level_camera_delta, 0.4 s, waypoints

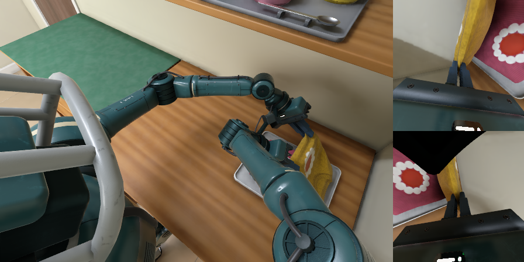R 256 516 250, 82 55 -16, 48 -81 -34, 7. L 334 516 367, 72 58 -38, -47 81 35, 7. Base. Camera 1492, -1 81 59, 100 1 0

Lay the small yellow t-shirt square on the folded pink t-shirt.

R464553528499504503498 L464553526500505504499 B500500500
